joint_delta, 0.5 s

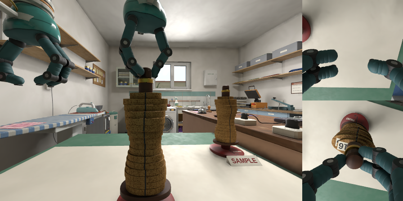R joints 138 44 -82 95 120 -93 -28, 415 3 298, 0 -2 -100, -31 95 -2, 16, tips 0 -17 145, 12 16 146, -12 17 146. L joints 132 83 -88 117 117 -93 -30, 409 230 263, -1 1 -100, 0 100 1, 38, tips 0 28 129, 12 -27 131, -12 -27 131. Torso joints 427. Base. Head -1 0. Camera 192 -2 234, 100 -2 0, -2 -100 0

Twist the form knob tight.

R536503447499530532822502t500498500i500502500m500502500 L499499499499500501499499t500500500i500500500m500500500 B500500500 E500500
